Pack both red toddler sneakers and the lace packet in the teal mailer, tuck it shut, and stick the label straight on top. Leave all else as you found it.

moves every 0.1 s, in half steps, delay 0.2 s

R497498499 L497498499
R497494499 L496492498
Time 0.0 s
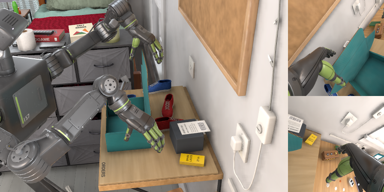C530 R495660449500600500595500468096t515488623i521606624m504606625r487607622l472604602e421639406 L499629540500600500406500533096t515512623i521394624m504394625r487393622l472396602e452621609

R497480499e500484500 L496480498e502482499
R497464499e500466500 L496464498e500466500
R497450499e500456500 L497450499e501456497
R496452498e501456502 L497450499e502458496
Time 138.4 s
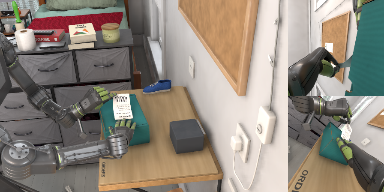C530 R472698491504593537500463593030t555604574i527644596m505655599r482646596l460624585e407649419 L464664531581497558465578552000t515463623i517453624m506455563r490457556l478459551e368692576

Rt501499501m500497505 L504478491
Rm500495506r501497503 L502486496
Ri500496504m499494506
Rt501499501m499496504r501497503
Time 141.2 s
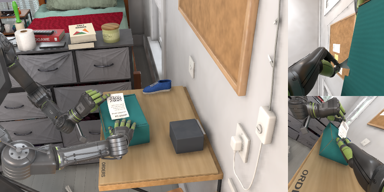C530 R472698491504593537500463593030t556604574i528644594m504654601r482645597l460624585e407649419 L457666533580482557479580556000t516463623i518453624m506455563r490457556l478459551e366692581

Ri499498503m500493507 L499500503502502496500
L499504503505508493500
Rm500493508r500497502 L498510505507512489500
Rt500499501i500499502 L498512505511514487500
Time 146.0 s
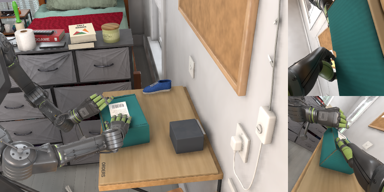C530 R468698501505592539500461592029t556604575i527643597m504654602r482645598l460625583e407651420 L459673537575478562456554572023t512482624i515430625m506457574r490460566l478461560e362693583

Ri501495506m500490509
Ri500494506 L500498500t501499500
Ri500495506
Rm499490510r500496504
R497516495 L498496501t500507500i500493500
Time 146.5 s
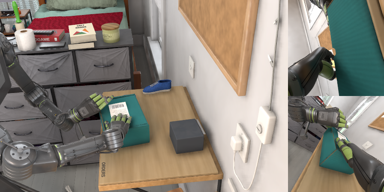C530 R468698501505592539500460592029t556604575i527643597m504653602r482644598l460625583e407651420 L458673538575478562456554572018t515476624i515430625m506457574r490460566l478461560e361693585

R496498498i500495505m499489511 L490488506t500519500i500481500
R497480499m499490511 L480478514t500530500i500471500
R498466508m500491509 L468464520t500528499i500473498
R496462518i501499500m500494506r500501499 L456454525t500518498
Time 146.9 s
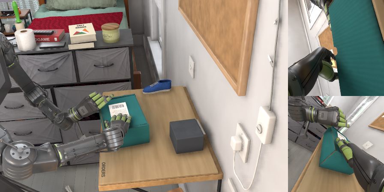C530 R468698501504592539500461592028t556604575i527642599m504652603r482643599l460625583e407650420 L458672539575478562456554572029t515483624i515422625m506457574r490460566l478461560e360693585

R491472533i500504496m500499500r500504497e513478507 L450452533i500493498e470496540
R488490539i500505495m500507493r500504496 L447454537e468492546
R491512533m500509492 L446456539i500499500
R494530522m500507493 L449458540
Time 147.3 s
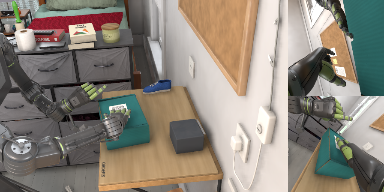C530 R467692506504593535500465594024t556604575i527641599m504645611r482644599l460625583e409646420 L448663545575478562456554572071t515511623i515395623m506457574r490460566l478461560e354692592

R496538509r500499500 L453464536
R498532501r500499500 L461470529
R497524499r500502497 L472478520
R497522499r499501498 L483484514
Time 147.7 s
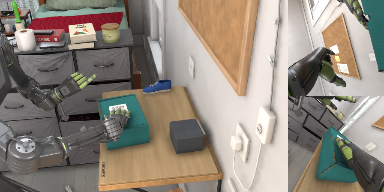C530 R466697510504593536500464593029t556604575i527643597m504654602r483643600l460625583e410648423 L438654553575478562456554572072t515512623i515394624m506457574r490460566l478461560e347690601

R497520499r499501498 L491492508
R497514499
R497496502m500496504r500497503
R496476505i500497504m501496505r499499500
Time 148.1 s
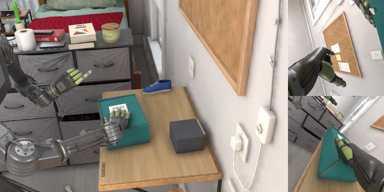C530 R466699510505592538500462592031t556604575i527645594m504656599r483646596l460625583e409651424 L435652555575478562456554572072t515512623i515394624m506457574r490460566l478461560e344689604

R493462513i500497503m501496505r500496502
R491458521i500499500m500499501r499501496
R491472528i500501499m500501499r500502497e513478507
R489490534r500502499
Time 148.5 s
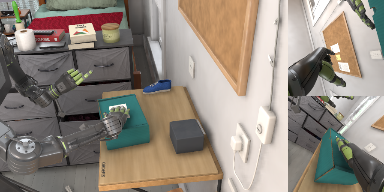C530 R465694512504593536500464593028t556604575i527642598m505652604r482642600l460625583e410648423 L435652555575478563456554572072t515512623i515394624m506457574r490460566l478461560e343689604

R491514528 L498498501
R495530519r500500501
R496536509
R498530501
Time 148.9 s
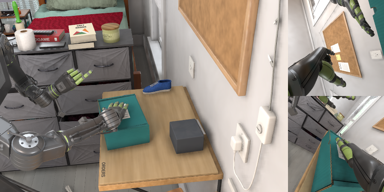C530 R464694518504594535500465594029t556604575i527644597m505653602r482645598l460625583e412646426 L435652556575478563456554571072t515512623i515394624m506457574r490460566l478461560e343689604

R497522499i500501499r500500499
R497520499
R497516499i500499500
R497510499i500499501m499496505
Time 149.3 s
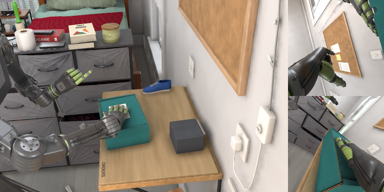C530 R464699518504593537500463593032t556604575i527646594m505656598r482647595l460625583e411650427 L435652555575478563456554572072t515512623i515394624m506457574r490460566l478461560e343689604

R497490499i500498502r501497503
R497464495i500497504m499495506r500498501
R496440481r501498501e506456474
R493424463i500499501m500499500r500503496
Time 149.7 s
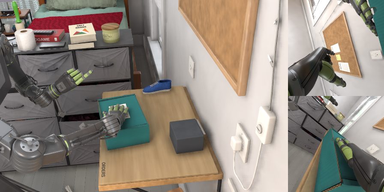C530 R464697518504593537500463593030t556604575i527645595m504654601r482644599l460625583e411651427 L435652556575478563456554572072t515512623i515394624m506457574r490460566l478461560e344689604

R490434434m501501498
R488448415
R490456405
R490456405m500501500e465474442
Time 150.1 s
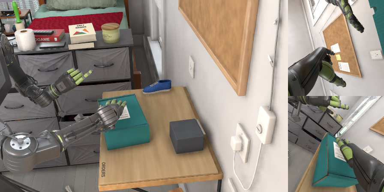C530 R463684508504594535500465594028t556604575i527643597m504652603r483643600l460625583e410642419 L435652556575478563456554571072t515512623i515394624m506457574r490460566l478461560e343689604

R489460412e467472450
R490462421
R492470440
R493482460
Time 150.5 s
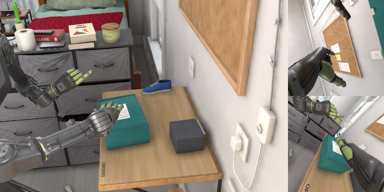C530 R461676490504594535500465594029t556604575i527643597m505654602r483643600l460625583e402637406 L435652555575478563456554572072t515512623i515394624m506457574r490460566l478461560e343689604

R496490481
hold
hold
hold
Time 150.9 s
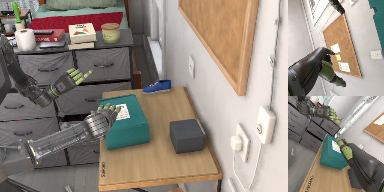C530 R460672480504593535500465594029t556604575i527643597m505654602r483643600l460625583e398635401 L435652555575478563456554572072t515512623i515394624m506457574r490460566l478461560e343689604

R498498501
hold
hold
hold
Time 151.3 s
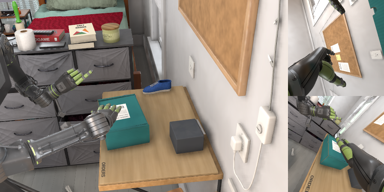C530 R460672480504594535500465594029t556604575i527643597m505654602r483643600l460625583e398635401 L435652555575478563456554572072t515512623i515394624m506457574r490460566l478461560e343689604

hold
hold
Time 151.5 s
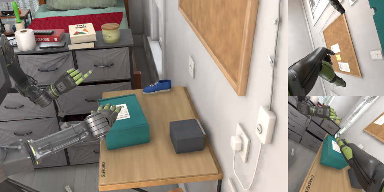C530 R460672480504594535500465594029t556604575i527643597m505654602r483643600l460625583e398635402 L435652555575478563456554572072t515512623i515394624m506457574r490460566l478461560e343689604

hold
hold
hold
hold
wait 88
done
